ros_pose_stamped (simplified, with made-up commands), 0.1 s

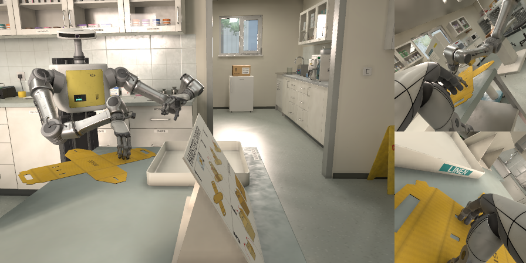R 728 -79 836, 1 -14 -99, 98 -19 3, 78, tips 11 4 134, 25 98 135, 6 99 135, -11 99 131. L 592 269 948, 6 -47 -88, -11 87 -47, 69, tips 12 -8 134, 25 -93 135, 6 -94 135, -11 -94 131. Base. Camera 1968 -654 1236, -76 61 -22, 63 78 -2
right_pose: {position: {x: 0.7281, y: -0.0786, z: 0.8358}, orientation: {x: 0.769, y: 0.635, z: -0.043, w: 0.058}}
right_gripper: {position: 0.0785}
right_thumb: {thumb_x: 0.0110, thumb_y: 0.0039, thumb_z: 0.1337}
right_index: {index_x: 0.0252, index_y: 0.0982, index_z: 0.1352}
right_middle: {middle_x: 0.0060, middle_y: 0.0989, middle_z: 0.1351}
right_ring: {ring_x: -0.0113, ring_y: 0.0992, ring_z: 0.1313}
left_pose: {position: {x: 0.5918, y: 0.2689, z: 0.9485}, orientation: {x: -0.060, y: 0.968, z: -0.243, w: 0.016}}
left_gripper: {position: 0.0690}
left_thumb: {thumb_x: 0.0117, thumb_y: -0.0084, thumb_z: 0.1341}
left_index: {index_x: 0.0246, index_y: -0.0934, index_z: 0.1355}
left_middle: {middle_x: 0.0064, middle_y: -0.0938, middle_z: 0.1352}
left_ring: {ring_x: -0.0113, ring_y: -0.0943, ring_z: 0.1313}
base: {forward: 0.0000, left: 0.0000, turn_left: 0.000}

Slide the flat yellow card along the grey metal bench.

right_pose: {position: {x: 0.6949, y: -0.0423, z: 0.8329}, orientation: {x: 0.764, y: 0.641, z: -0.043, w: 0.058}}
right_gripper: {position: 0.0797}
right_thumb: {thumb_x: 0.0108, thumb_y: 0.0018, thumb_z: 0.1341}
right_index: {index_x: 0.0246, index_y: 0.0983, index_z: 0.1355}
right_middle: {middle_x: 0.0063, middle_y: 0.0990, middle_z: 0.1360}
right_ring: {ring_x: -0.0114, ring_y: 0.0991, ring_z: 0.1313}
left_pose: {position: {x: 0.5920, y: 0.2688, z: 0.9484}, orientation: {x: -0.060, y: 0.968, z: -0.242, w: 0.016}}
left_gripper: {position: 0.0692}
left_thumb: {thumb_x: 0.0115, thumb_y: -0.0087, thumb_z: 0.1341}
left_index: {index_x: 0.0246, index_y: -0.0935, index_z: 0.1355}
left_middle: {middle_x: 0.0064, middle_y: -0.0932, middle_z: 0.1353}
left_ring: {ring_x: -0.0113, ring_y: -0.0942, ring_z: 0.1312}
